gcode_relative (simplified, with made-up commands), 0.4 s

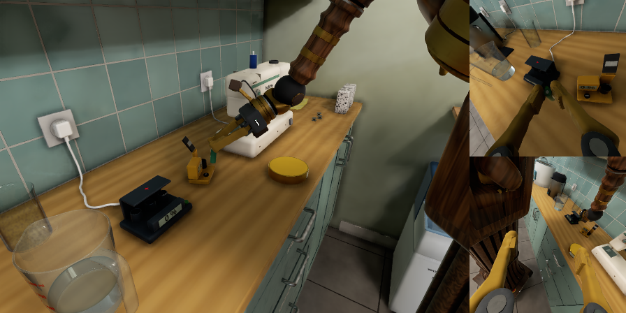R 347 -88 310, -36 85 -38, 92 40 3, 100. L 411 457 156, -10 84 -53, 99 7 -8, 12. Camera -139 477 416, 87 -10 -48, -12 -99 -1

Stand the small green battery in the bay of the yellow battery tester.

T2 G91 G1 X48.9 Y7.9 Z-3.6 A-3.1 B2.5 C-16.2 S0.0
